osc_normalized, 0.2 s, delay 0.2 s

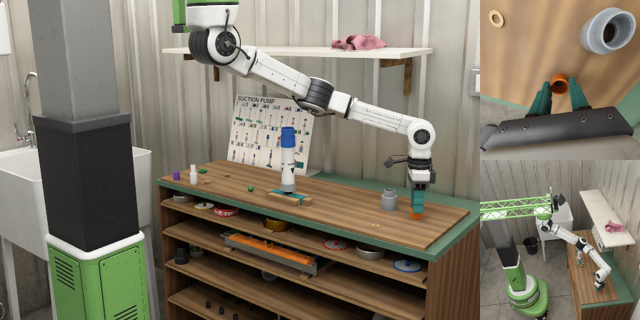R 760 -403 49, 0 0 -100, 84 54 0, 35. Base. Camera -676 -1023 607, 70 66 -26, 68 -74 -3

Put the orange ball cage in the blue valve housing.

[-0.009, 0.009, 0.034, 0.000, 0.000, 0.000, 1.00, 0.000, 0.000, 0.000]
